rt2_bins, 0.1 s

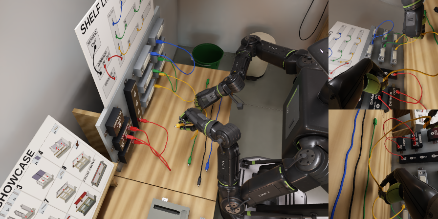R 465 -106 53, 47 -36 -81, 60 80 0, 0, tips 15 37 124, 19 58 126, 7 45 63, -10 43 56, -22 42 51. L 494 127 209, 68 8 -73, -46 83 -33, 0, tips 14 -36 124, 16 -57 126, 7 -45 62, -10 -43 55, -22 -42 51. Base. Camera 365 675 1066, 20 -56 -80, -96 -28 -5

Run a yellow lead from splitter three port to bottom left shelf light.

0 135 138 133 131 125 141 255 128 129 127 129 127 127 128 128 128 128 128 128 128 128 128 128 131 130 128 127 115 254 128 128 128 128 128 128 128 128 128 128 128 128 128 128 128 128 128 128
